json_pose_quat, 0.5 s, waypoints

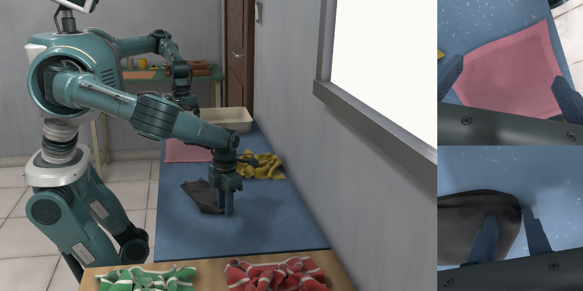R 441 -231 818, -1 2 -100, 41 -91 -2, 31. L 340 159 932, 1 -1 -100, -76 64 -1, 109. Base. Camera 315 -1292 1428, 10 93 -37, 99 -11 -2
{"right": {"position": [0.441, -0.231, 0.818], "rotation": [0.009, -0.978, -0.207, 0.004], "gripper": 0.031}, "left": {"position": [0.340, 0.159, 0.932], "rotation": [0.003, -0.421, 0.907, -0.005], "gripper": 0.109}, "base": [0.000, 0.000, 0.000]}

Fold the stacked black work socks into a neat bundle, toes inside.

{"right": {"position": [0.435, -0.220, 0.809], "rotation": [0.002, -0.979, -0.204, 0.004], "gripper": 0.008}, "left": {"position": [0.341, 0.159, 0.932], "rotation": [0.001, -0.426, 0.905, -0.005]}, "base": [0.000, 0.000, -0.001]}
